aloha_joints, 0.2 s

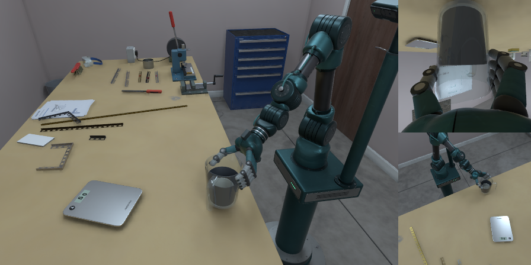R joints -32 10 129 0 -20 -90, 525 319 143, 74 47 -48, -53 85 0, 106, tips 0 -65 145, 35 53 147, 12 57 147, -12 60 147, -35 61 146. Camera 703 933 681, -12 -84 -53, -99 14 -1
[-0.562, 0.171, 2.259, -0.004, -0.353, -1.570, 0.84, 0.000, -0.065, 0.145, 0.035, 0.053, 0.147, 0.012, 0.057, 0.147, -0.012, 0.060, 0.147, -0.035, 0.061, 0.146]

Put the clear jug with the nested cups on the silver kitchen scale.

[-0.519, 0.235, 2.162, 0.002, -0.323, -1.569, 0.72, 0.000, -0.040, 0.147, 0.035, 0.048, 0.148, 0.012, 0.046, 0.148, -0.012, 0.048, 0.148, -0.035, 0.049, 0.148]
